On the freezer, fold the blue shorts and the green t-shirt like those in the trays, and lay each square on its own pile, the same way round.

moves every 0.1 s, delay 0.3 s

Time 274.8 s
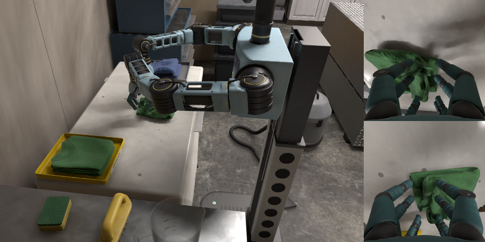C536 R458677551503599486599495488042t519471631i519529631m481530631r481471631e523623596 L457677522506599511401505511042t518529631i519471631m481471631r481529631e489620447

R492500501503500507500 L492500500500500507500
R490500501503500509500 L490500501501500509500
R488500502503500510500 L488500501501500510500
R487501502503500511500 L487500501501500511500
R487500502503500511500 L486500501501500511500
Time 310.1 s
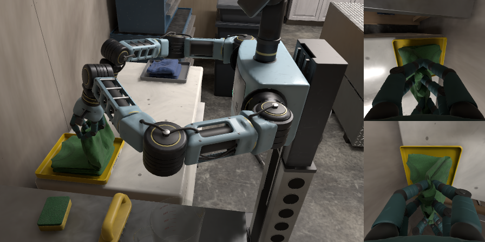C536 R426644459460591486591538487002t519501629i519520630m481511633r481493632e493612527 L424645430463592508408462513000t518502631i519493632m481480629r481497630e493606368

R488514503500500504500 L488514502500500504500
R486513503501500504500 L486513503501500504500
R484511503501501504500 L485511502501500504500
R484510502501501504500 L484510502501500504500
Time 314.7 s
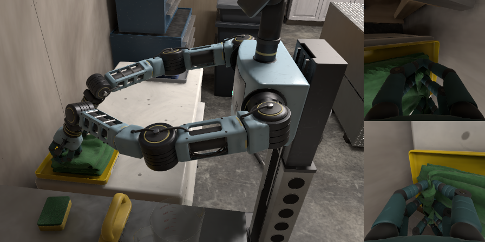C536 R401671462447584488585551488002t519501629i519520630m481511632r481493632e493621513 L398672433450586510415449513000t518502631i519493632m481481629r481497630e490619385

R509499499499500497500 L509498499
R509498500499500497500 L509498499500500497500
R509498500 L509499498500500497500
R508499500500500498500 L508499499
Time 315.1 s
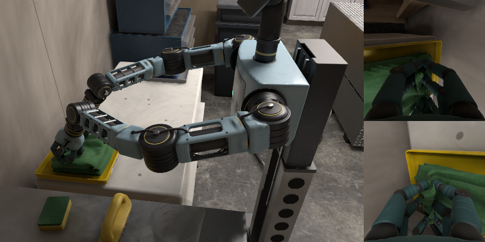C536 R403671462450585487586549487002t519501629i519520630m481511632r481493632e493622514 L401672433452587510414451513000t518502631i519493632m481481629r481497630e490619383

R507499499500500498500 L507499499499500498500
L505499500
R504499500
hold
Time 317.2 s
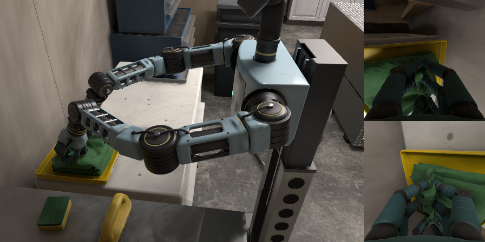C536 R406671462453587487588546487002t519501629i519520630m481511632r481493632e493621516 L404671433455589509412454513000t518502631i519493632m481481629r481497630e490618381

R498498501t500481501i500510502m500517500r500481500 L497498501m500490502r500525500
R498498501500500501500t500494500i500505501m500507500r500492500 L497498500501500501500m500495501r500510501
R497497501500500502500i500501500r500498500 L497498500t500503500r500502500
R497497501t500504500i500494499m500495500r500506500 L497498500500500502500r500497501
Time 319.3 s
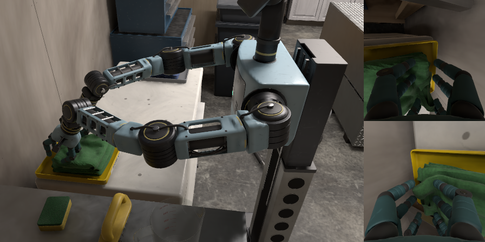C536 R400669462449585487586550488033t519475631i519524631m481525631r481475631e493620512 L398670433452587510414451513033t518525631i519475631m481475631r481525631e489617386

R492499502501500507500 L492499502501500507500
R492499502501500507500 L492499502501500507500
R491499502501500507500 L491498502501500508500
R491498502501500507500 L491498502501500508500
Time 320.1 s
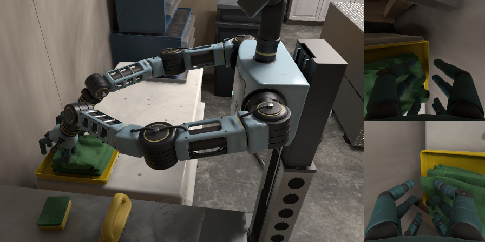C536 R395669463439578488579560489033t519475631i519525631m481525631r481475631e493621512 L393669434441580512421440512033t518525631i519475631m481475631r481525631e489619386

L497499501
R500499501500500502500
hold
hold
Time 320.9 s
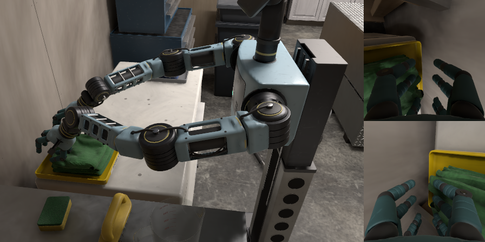C536 R391668463432573489574567489033t519475631i519525631m481525631r481475631e493622511 L389669435434574513427433511033t518525631i519475631m481475631r481525631e490620386

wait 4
R503491500t500493500i500507500m500507500r500493500 L502491500t500507500i500493500m500493500r500507500
R503483500500500499500t500487500i500513500m500513500r500487500 L502483500500499499500t500513500i500487500m500487500r500513500
R504474500i500513500 L503475499500499498500m500488500
R505470500500500498500m500509500 L504470499i500491500
R506468500500501498500 L506468499499500498500
R508466500500501497500 L507466499499500497500
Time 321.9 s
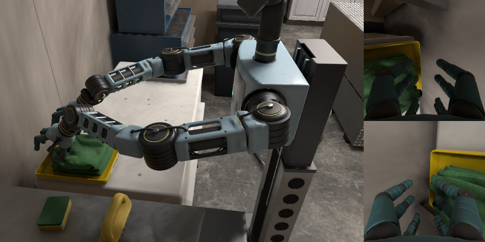C536 R391664463433573489574566489053t519465631i519534631m481534631r481466631e492620512 L389665435434574512426433510053t518535631i519466631m481465631r481534632e489618385

R510467499500500496500 L510467499499500495500
R513467499499500494500 L513467499499500493500
R518469499499500492500 L518469499498500492500
R523470499498500491500 L523470499498500491500
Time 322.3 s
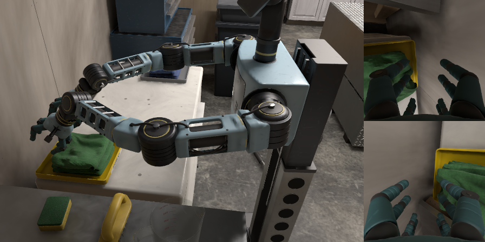C536 R393654463435575490576564489059t519462631i519538631m481538631r481462631e492615514 L391654434437577512424436510059t518538631i519462631m481462631r481538631e489613384

R528473499499500491500 L527473498498500491500
R531475499498500491500 L531475498499500491500
R533478498499500491500 L532478497499500491500
R533481498499500491500 L533482498499500491500
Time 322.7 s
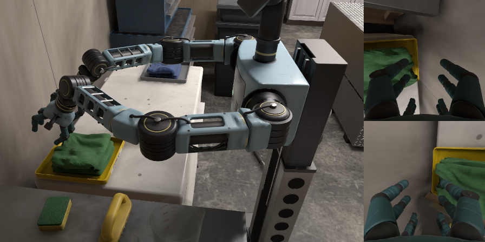C536 R398645463441580489581558488059t519462631i519538631m481538631r481462631e492611515 L396646434443582510419442511059t518538631i519462631m481462631r481538631e489609383

R532485498499500492500 L531485498499500492500
R528489499499500493500 L528488498499500494500
R519493499 L520493499499500496500
L511496499
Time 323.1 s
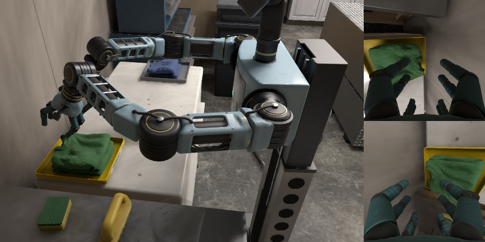C536 R410638462450586488586549487060t519462631i519538631m481538631r481462631e492607521 L407639433452587509414451512059t518538631i519462631m481462631r481538631e490604378

hold
R502499500
hold
hold
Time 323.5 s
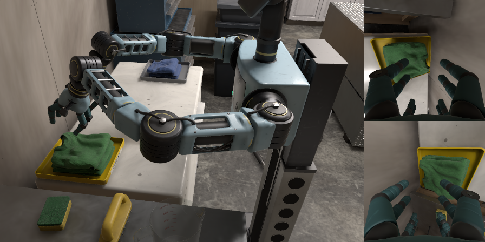C536 R415636462453587487588545487060t519462631i519538631m481538631r481462631e492607523 L412637433455589509412454512059t518538631i519462631m481462631r481538631e491603376

R508499505500500499500t500488500i500512500m500512500r500488500 L508499503500500499500t500512500i500488500m500488500r500512500
R514499509t500476500i500524500m500524500r500476500 L513499505500500498500t500524500i500476500m500476500r500524500
R520499514500500498500t500474500i500526500m500526500r500474500 L519498507500500497500t500526500i500473500m500473500r500527500
R524498517501500497500t500482499i500520499m500520499r500480499 L523498509500500497500r500520499
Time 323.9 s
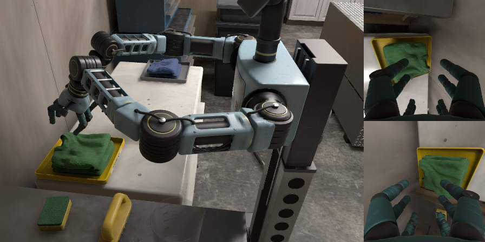C536 R415636462453587487588545487060t519462631i519538631m481538631r481462631e492607523 L412637433455589509412454512060t518538631i519462631m481462631r481538631e491603376

R527498519501500496500i500510499 L526497510500500497500i500490499m500490499
R530498520501500496500 L528498510500500496500
R532499522501500495500m500501500 L530497511500500496500
R534499523501500495500 L532498512500500495500
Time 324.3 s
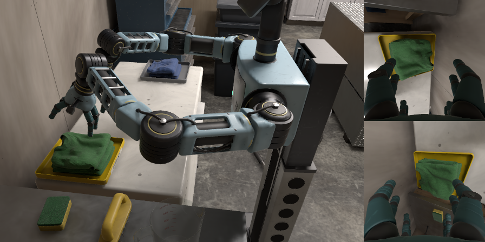C536 R421636466455588488589544487112t519435631i519564631m481564631r481436631e493607528 L418637435458590509411457512111t518565631i519436632m481436632r481564632e491603375

R535498524501500495500 L533497513500500495500
R536498525502500495500 L534497513500500495500
R537498525502500494500 L534497513499500495500
R537498525502500494500 L534498513500500495500e500494502
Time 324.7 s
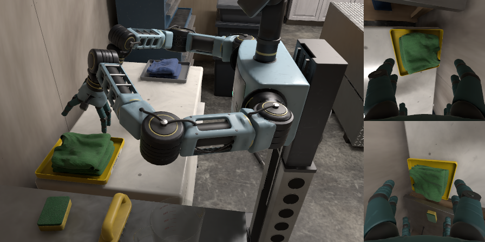C536 R431635473459590488591540488112t519434631i519566631m481566631r481434631e496608538 L427636439462592509409461512111t518566631i519434631m481434631r481566631e492603373

R536498524501500494500 L534498513500499495500e500495502
R536498524501500494500 L533498512500499495500
R534498523501500495500 L532497512500500495500
R533498522502500495500 L530497511500500495500
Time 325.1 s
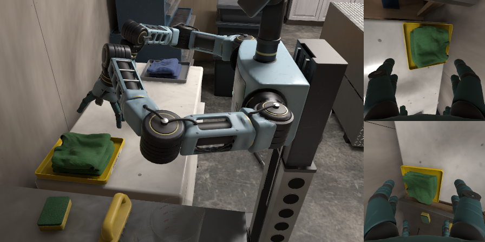C536 R442635482464593490593535488112t519434631i519566631m481566631r481434631e501609547 L438635444467594509407466512111t518566631i519434631m481434631r481566631e492602373

R531498520502500495500 L528497511500500495500
R528498519501500495500 L526498509
R525498516501500496500 L523499508500500497500
R521499514501500497500 L520499506500500497500
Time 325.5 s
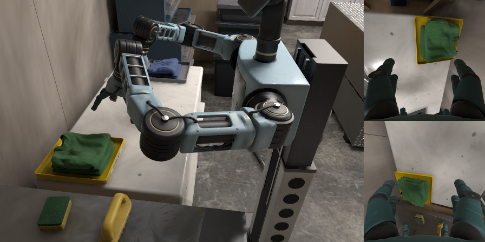C536 R453634490468594491595531489112t519434631i519566631m481566631r481434631e506609555 L448635448471595509405470512111t518566631i519434631m481434631r481566631e492601374

R514499509 L514499504
hold
R503500501500500499500
hold
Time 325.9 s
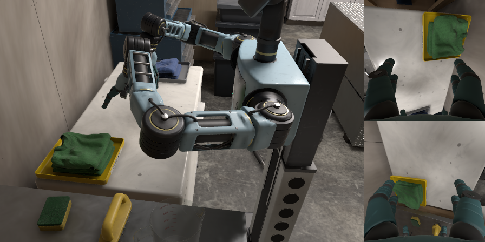C536 R461634495472596492596527489112t519434631i519566631m481566631r481434631e511609561 L456634451475596508404474511111t518566631i519434631m481434631r481566631e491600375

hold
hold
hold
hold
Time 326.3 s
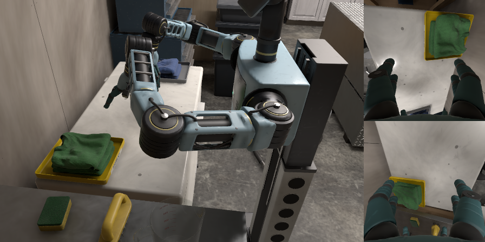C536 R462634496473596492596526489112t519434631i519566631m481566631r481434631e512609562 L457634451475597508404475511111t518566631i519434631m481434631r481566631e491600376

R501499498
hold
hold
hold
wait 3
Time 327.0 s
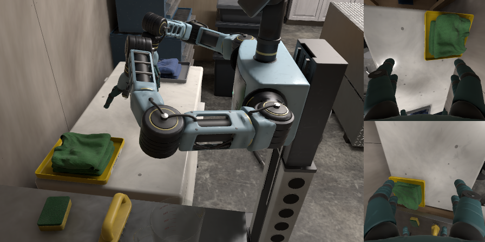C536 R462634496473596492596526489112t519434631i519566631m481566631r481434631e512609562 L457634451475597508404475511111t518566631i519434631m481434631r481566631e491600376

hold
hold
hold
hold
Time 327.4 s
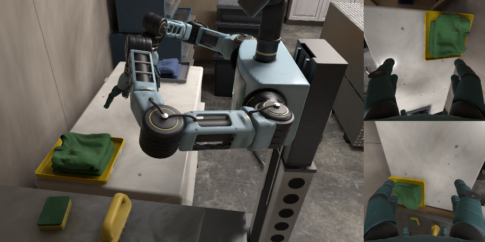C536 R462634496473596492596526489112t519434631i519566631m481566631r481434631e512609562 L457634451475597508404475511111t518566631i519434631m481434631r481566631e491600376

hold
hold
hold
hold
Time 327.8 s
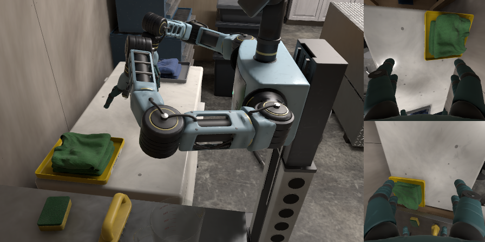C536 R462634496473596492596526489112t519434631i519566631m481566631r481434631e512609562 L457634451475597508404475511111t518566631i519434631m481434631r481566631e491600376

done
